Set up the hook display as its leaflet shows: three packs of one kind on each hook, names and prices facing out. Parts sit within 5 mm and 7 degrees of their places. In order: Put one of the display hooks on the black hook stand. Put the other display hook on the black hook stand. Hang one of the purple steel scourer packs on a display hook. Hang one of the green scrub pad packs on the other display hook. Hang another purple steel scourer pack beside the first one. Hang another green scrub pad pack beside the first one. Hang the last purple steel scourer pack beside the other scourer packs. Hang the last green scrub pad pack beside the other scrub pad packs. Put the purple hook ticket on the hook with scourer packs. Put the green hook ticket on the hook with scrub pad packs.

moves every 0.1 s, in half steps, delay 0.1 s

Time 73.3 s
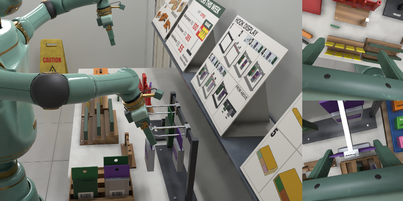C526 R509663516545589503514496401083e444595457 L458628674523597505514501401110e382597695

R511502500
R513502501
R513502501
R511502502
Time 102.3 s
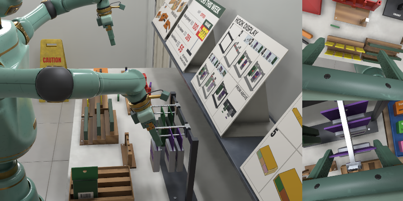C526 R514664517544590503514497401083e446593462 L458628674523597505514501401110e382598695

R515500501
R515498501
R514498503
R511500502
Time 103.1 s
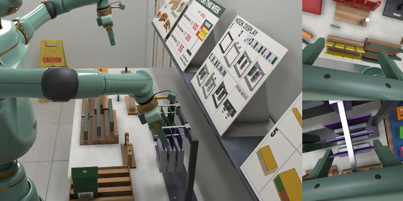C526 R519665518544590503514497401083e448594464 L458628674523597505514501401110e382598695

hold
hold
R498498501
hold
R500498500500500500514
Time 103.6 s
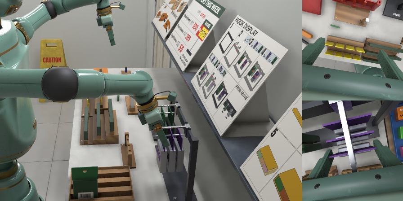C526 R519665518544590503514497401083e448594465 L458628674523597505514501401110e382598695

R500498500500500500510
hold
hold
hold
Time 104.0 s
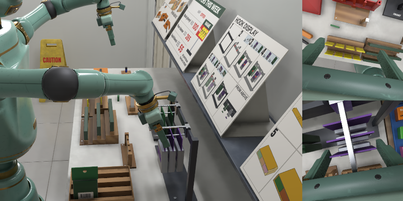C526 R519665518544590503514497401093e448594465 L458628674523597505514501401110e382598695

hold
hold
hold
hold
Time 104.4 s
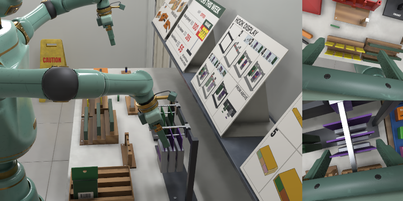C526 R519665518544590503514497401093e448594465 L458628674523597505514501401110e382598695

R494492500
R489482500
R484470497
R479460495
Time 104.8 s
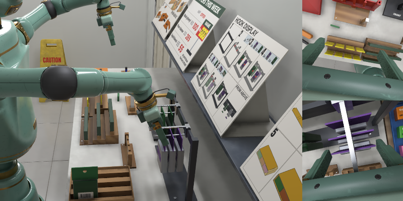C526 R517662518544590503514497401093e447592463 L458628674523597505514501401110e382598695

R473452495
R468450495
R467454491500504500500
R468462489500510500500
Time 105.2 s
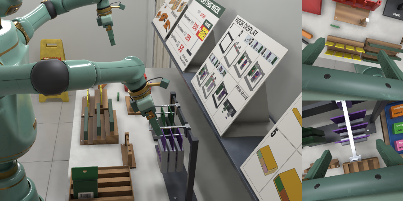C526 R511651516545589503513497401093e443586459 L458628674523597505514501401110e382598695

R465474487500516500500
R463486486500524500500
R459494483501530502500
R459498481501534502500
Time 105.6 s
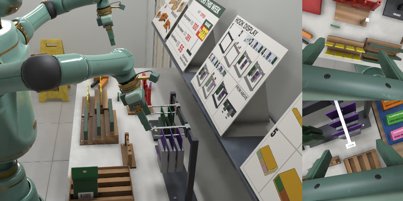C526 R503647513545589496496497400093e439583456 L458628674523597505514501401110e382598695

R459500481498534501500
R457500482498534501500
R457500482500534500500
R456502480500536500500
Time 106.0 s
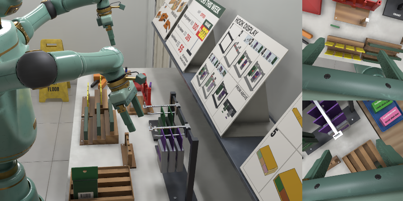C526 R494648509542589484470497405093e437581455 L458628674523597505514501401110e382598695

R456502480501536502500
R457502482501534502500
R458500484498534501500
R457500482498536501500
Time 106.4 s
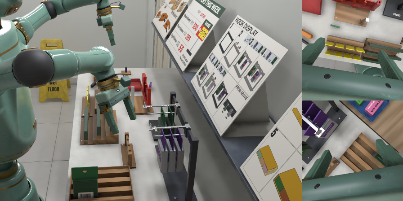C526 R484648505536589474446497416093e436579454 L458628674523597505514501401110e382598695

R455500483500534500500
R455502483501534502500
R455506483501534502500
R457512482498534501500
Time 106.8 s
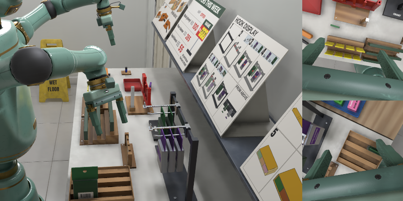C526 R474649502528590466426497433093e435578454 L458628674523597505514501401110e382598695

R459522483498534501500
R463532486501532502500
R463540488501530502500
R463546488500530500500
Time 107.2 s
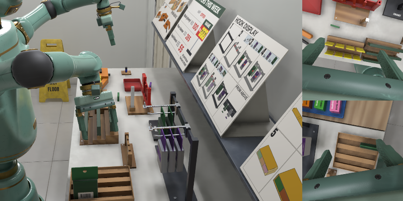C526 R466655499518590460412497453093e436581453 L458628674523597505514501401110e382598695

R463548488500530500500
R466548489500530500500
R468546489500528500500
R470544490500526500500
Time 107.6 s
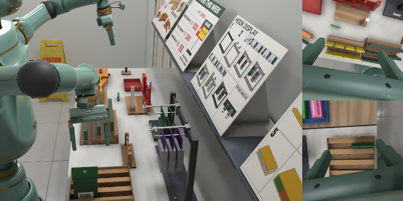C526 R458666496509589456403497474093e439588453 L458628674523597505514501401110e382598695

R476542492500520500500
R483542494500514500500
R490540497
R496536500
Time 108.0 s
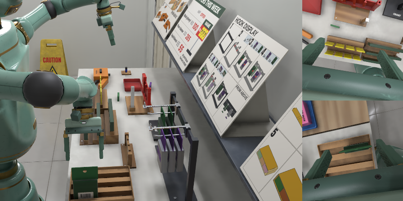C526 R455675495504589455401497485093e441594454 L458628674523597505514501401110e382598695

R497536499
R497536499
R498534501
R500530500
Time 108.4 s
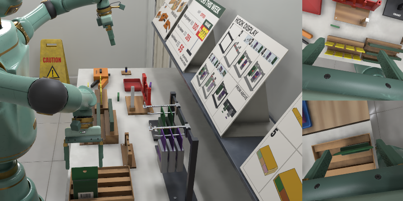C526 R454683495504589455401497485093e443599455 L458628674523597505514501401110e382598695

R502522499
R500514500
R500506500
R500502500
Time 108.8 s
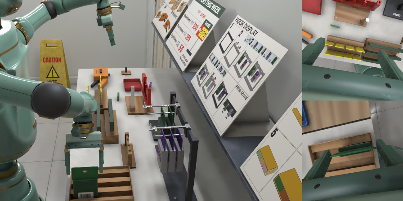C526 R454687495504589455401497485093e444601455 L458628674523597505514501401110e382598695

hold
hold
R498498501500502500496
hold
R500500500500500500496
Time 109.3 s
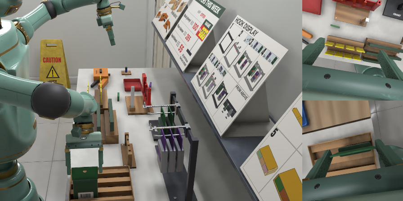C526 R454687495504589455401497486089e444601455 L458628674523597505514501401110e382598695

hold
R500500500500500500496
hold
R498498501500500500496
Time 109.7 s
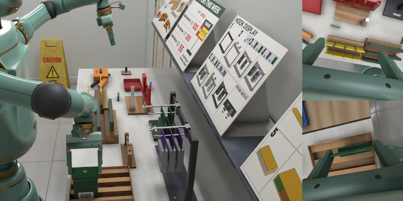C526 R454687495504589455401497486083e444601456 L458628674523597505514501401110e382598695

hold
R499500498500500500496
R499500498
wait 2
R500494500
R498488501
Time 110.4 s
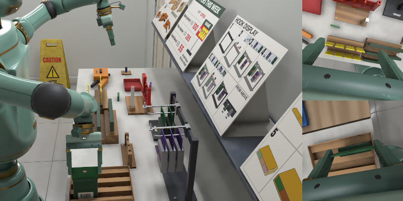C526 R455687495504589455401497486083e444601455 L458628674523597505514501401110e382598695

R499478503
R501470502
R498466501
R498464501
